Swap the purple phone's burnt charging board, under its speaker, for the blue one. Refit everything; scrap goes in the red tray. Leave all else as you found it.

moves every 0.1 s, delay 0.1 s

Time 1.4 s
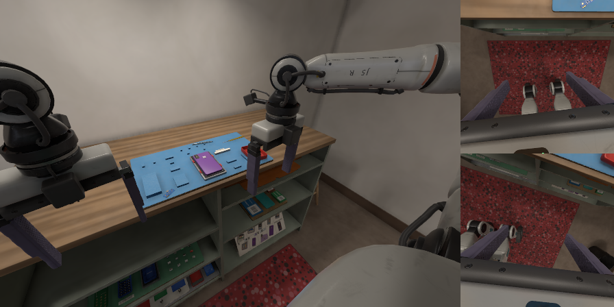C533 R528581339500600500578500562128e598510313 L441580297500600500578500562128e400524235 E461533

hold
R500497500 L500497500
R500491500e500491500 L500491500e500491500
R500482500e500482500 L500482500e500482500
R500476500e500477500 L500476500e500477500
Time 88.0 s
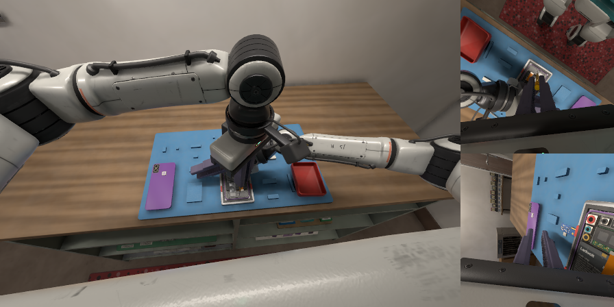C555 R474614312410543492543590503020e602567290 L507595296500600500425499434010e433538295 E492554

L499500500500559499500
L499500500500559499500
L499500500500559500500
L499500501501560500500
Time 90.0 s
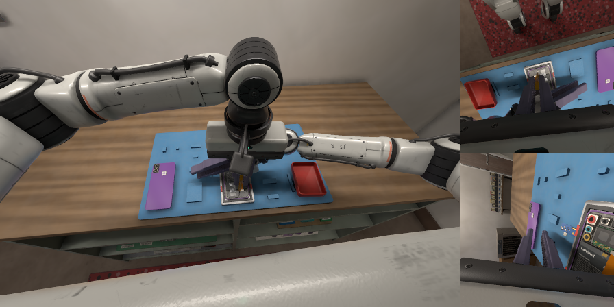C555 R474614312410543492543590503020e603567290 L507596297500600500402500479010e433541295 E492554

L501501501500441500500
L500501501500441500500e499499500
L500500501500441500500e498488500
L500500501500441500500
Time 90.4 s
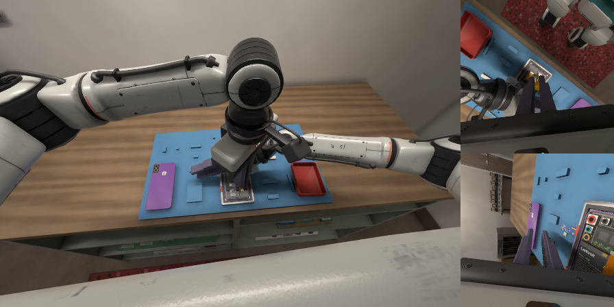C555 R474614312410543492543590503020e602567290 L507596297500600500456500410010e433539295 E492554

L500501501500441500500e499496500
L500501501500440500500
L499500501500440500500
L499500500500441500500
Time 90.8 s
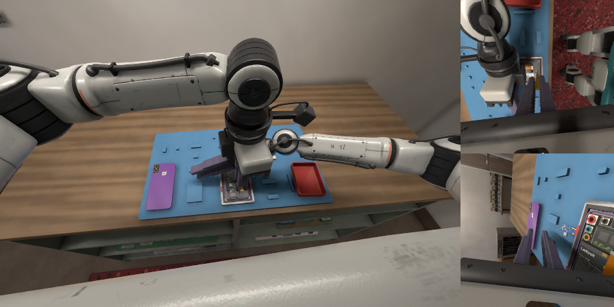C554 R474614312410543492543590503020e602567290 L507596297500600500532500405010e433538295 E492554

L499501500500441499500
L500501500500441499500e498500500
L500500500499441500500
L500500500499441500500
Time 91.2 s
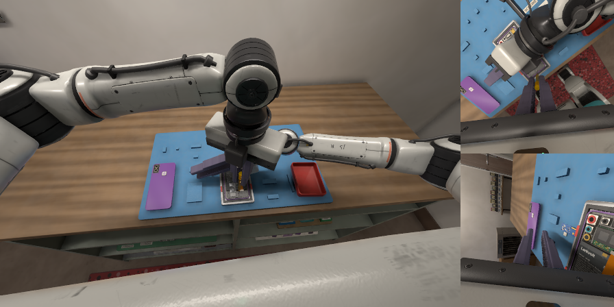C554 R474613312410543492543590503020e603567290 L507595297500600501597500477010e433538295 E492554

L500501499500440499500
L499501499500440500500
L500500499500441500500
L500501499500445500500
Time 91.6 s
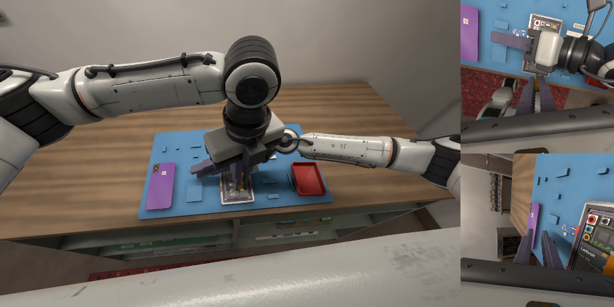C554 R474613312410543492543590503020e603566290 L506595297500600500585500553010e432540295 E492554

L500501499500466500500
L500500500500488500500
hold
hold
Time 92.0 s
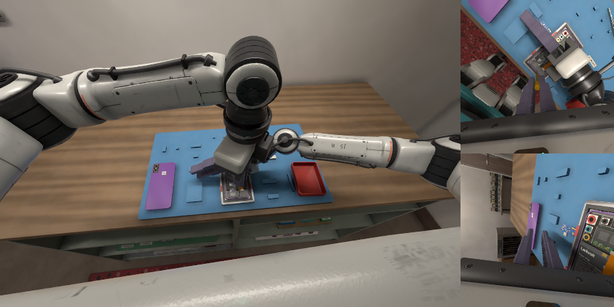C554 R474613312410543492543590503020e603566290 L506595297500600501547500589010e433541295 E492554

hold
hold
L500501500
L500502500
hold
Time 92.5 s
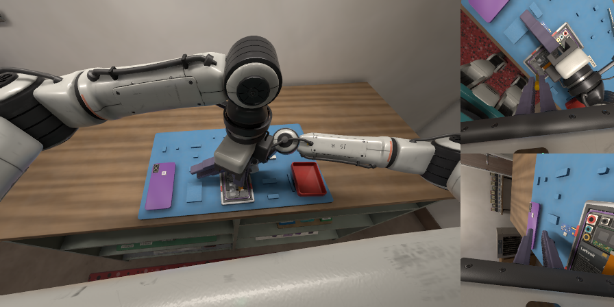C554 R474613312410543492543590503020e603566290 L506595297500600500547500588010e433541295 E492554

hold
L500499500
L500498501500504499500
L500498501500525499500e498495500
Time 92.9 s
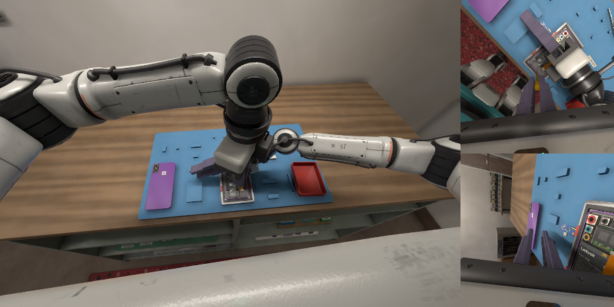C555 R474613312410543492543590503020e603566290 L507595297500600500547500588010e433540295 E492554

L500499501500547500500
L501500500500557500500
L501500500500559500500
L501500500500559500500
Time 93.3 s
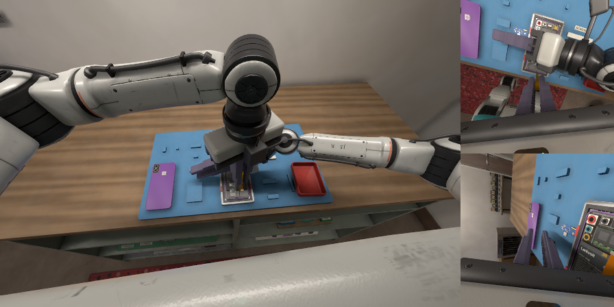C555 R474614312410543492543590503020e602567290 L507595297501600500593499537010e432539295 E492554

L501500500500559500500
L501500500500559500500
L501500500501559500500e501495500
L501500500501560500500
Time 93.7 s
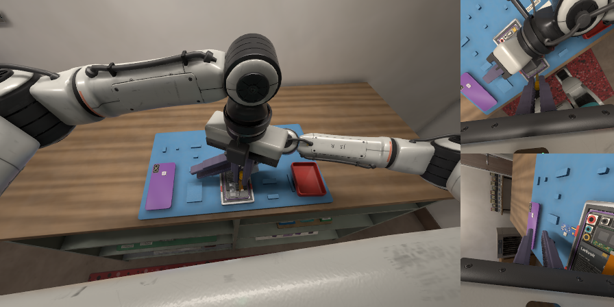C555 R474614312410543492543590503020e603567290 L507595297501600499587499451010e432539295 E492554

L500500499500560500500
L500500499500559500500
L500500500501559500500
L500499499501559500500
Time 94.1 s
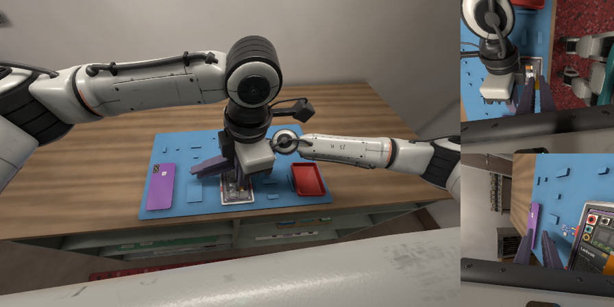C555 R474614312410543492543590503020e602567290 L507596297500600499516499401010e433539295 E492554

L500499499500559500500
L499500499500560500500
L499500500500560500500e499496500
L499500500500559500500
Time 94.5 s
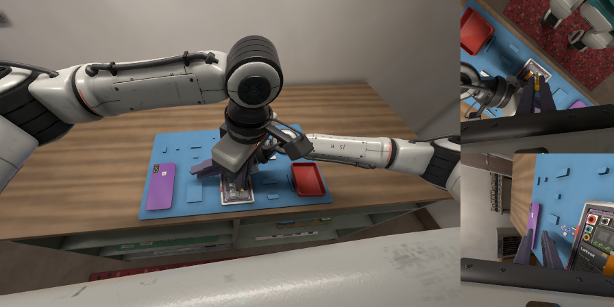C555 R474614312410543492543590503020e602567290 L507595296500600499432500426010e433538295 E492554

L499500500500559500500
L499501499500559500500
L499500500500559500500
L499500500500559500500
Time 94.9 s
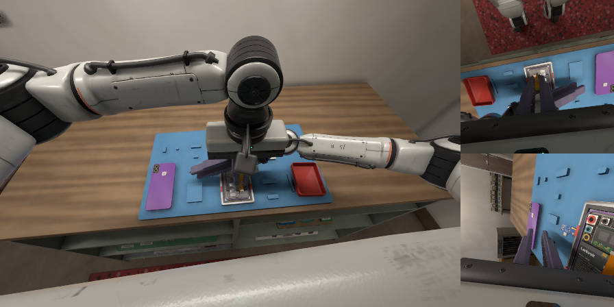C555 R474614312410543492543590503020e602567290 L507595296499600500400499507010e433538295 E492554

L500500501500559499500
L500500501500560499500e499497500
L499500500500556500500
L499502500500534500500
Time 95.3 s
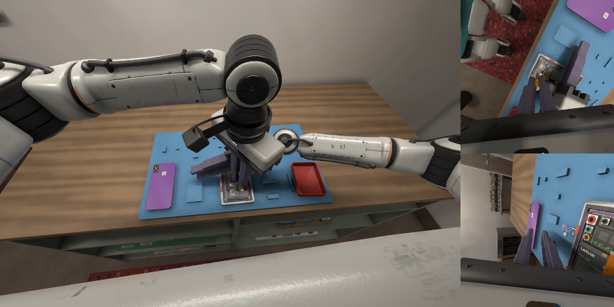C555 R474614312410543492543590503020e603566290 L506595297500600500443500582010e432537295 E492554

L500504500500512500500
hold
hold
hold
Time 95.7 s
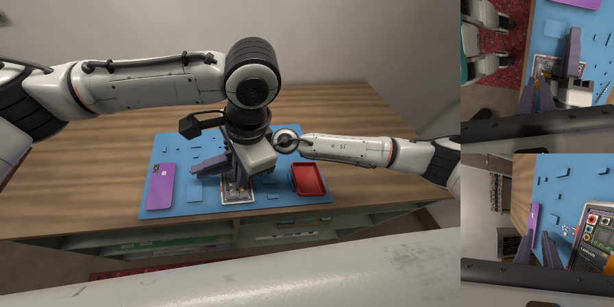C554 R474613312410543492543590503020e603566290 L506596297500600500461500592010e432537295 E492554

L500502500500475500500
L501502500500450500500
L501501500500440500500
L501501499500439500500e499499500
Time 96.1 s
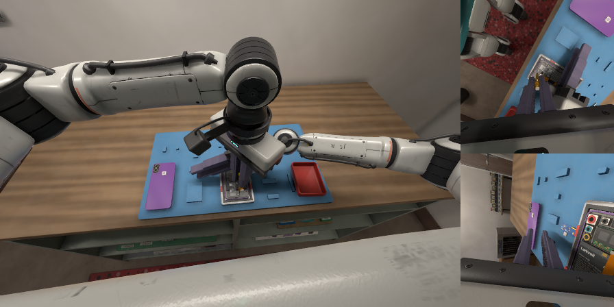C554 R474614312410543492543590503020e603567290 L507596297500600500423500564010e432537295 E492554

L501502499500440500500
L501502500500440500500
L501501500500440500500
L502501500500440500500
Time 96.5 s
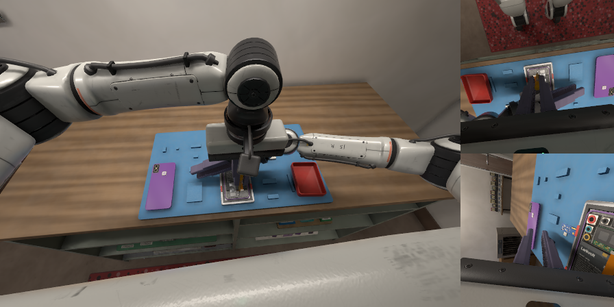C554 R474614312410543492543590503020e603567290 L507596297500600500402500480010e432537295 E492554

L502502500500439500500
L501502501500439500500
L500501501500440500500e499499500
L500501501500440500500
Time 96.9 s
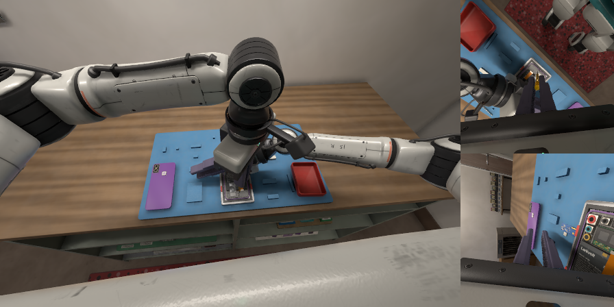C554 R474614312410543492543590503020e603567290 L507596297500600500465500406010e433538295 E492554

L500501501500440500500
L500501501500440500500
L500501501500440500500
L500501501500440499500
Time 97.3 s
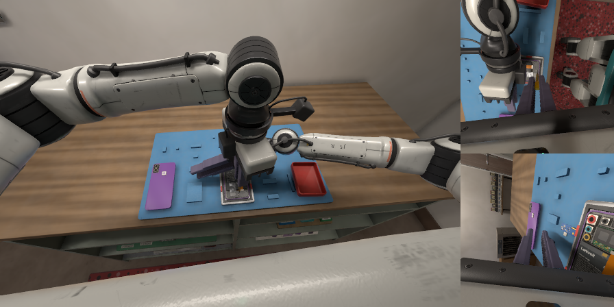C554 R474614312410543492543590503020e603567290 L507596297500600500542500409010e433539295 E492554

L500502500500439499500
L500501500500439500500e499500500
L500501500499441500500
L499501500499441500500
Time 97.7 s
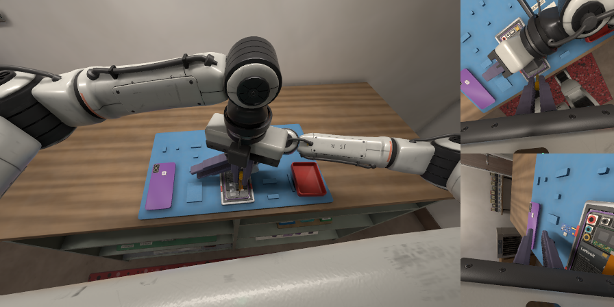C554 R474613312410543492543590503020e603566290 L507596297500600500597500477010e433540295 E492554

L499501499500441500500
L500501499500440500500
L500501499500440500500
L500501500500445499500
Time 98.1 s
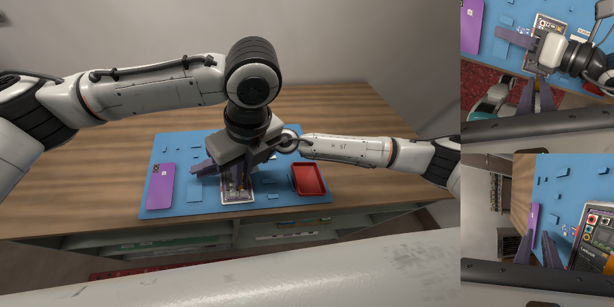C554 R474613312410543492543590503020e603566290 L507596297500600500578500562010e433541295 E492554

L500501500500466499500
L500501500500488500500
hold
hold
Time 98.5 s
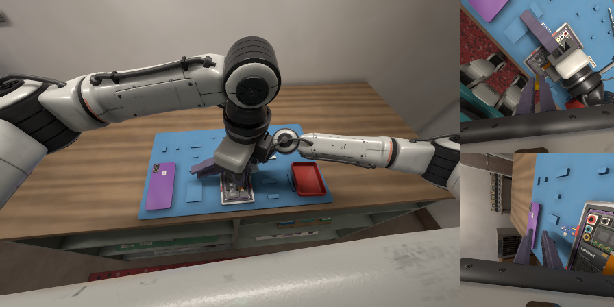C554 R474613312410543492543590503020e603566290 L506596297500600500546500589010e433543294 E492554

hold
L500499500e498492500
L500497500e498487501
hold
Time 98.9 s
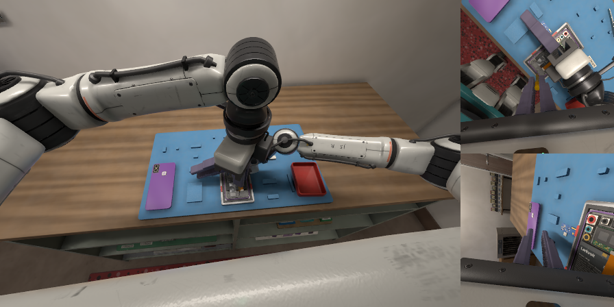C555 R474614312410543492543590503020e603567290 L506596297500600500546500589010e433542295 E492554

R499500500 L500499500500504500500
R493500500 L499499501500525500500e497493500
R487500499 L498500501500547500500
R484500498 L498500501500557500500
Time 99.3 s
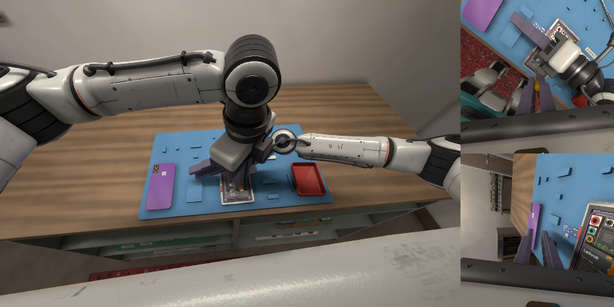C555 R472614312410543492543590503020e601567291 L506595297500600500568500574010e432539295 E492554

R485501498 L498500500500559500500
R491500499 L498500500500560500500
L498500499500560500500e499496500
L499500499500559500500
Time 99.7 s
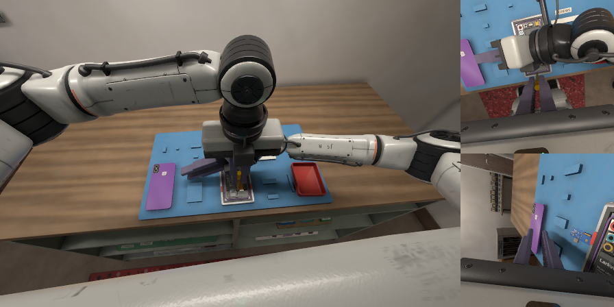C555 R467614312410543492543590503020e597567294 L505595297500600500600500493010e431538295 E492554

L499500499500559500500
L498500499500559500500
L497500499500559500500
L497500499500559500500
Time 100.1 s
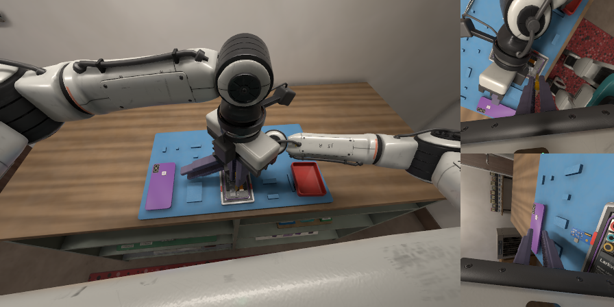C555 R467613312410543492543590503020e597567294 L505595297500600500557499418010e430537295 E492554

L498500499500559500500e498497499
L498500499501560500500
L497500499501560500500
L497501499500559500500
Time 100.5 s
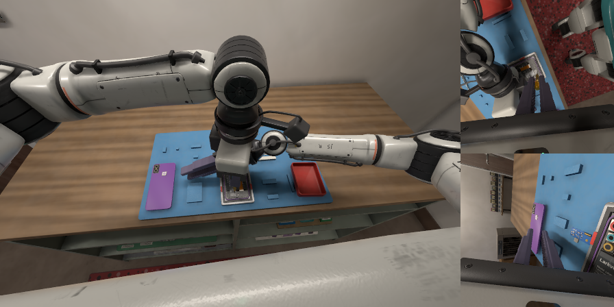C555 R467614312410543492543590503020e597567294 L503595296500600500471500404010e429537294 E492554

L497500499500559500500
L497500499500559500500
R500500500 L497500500500559500500
L496500500500559500500e497496500
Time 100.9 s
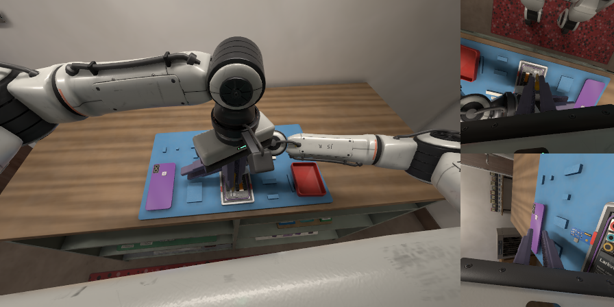C555 R467614311410543492543590503020e597567294 L502595296500600500407500462010e428538294 E492554

L496500500500560500500e496496499
L496500500500560500500
L497500499500559500500
L497501499500559500500
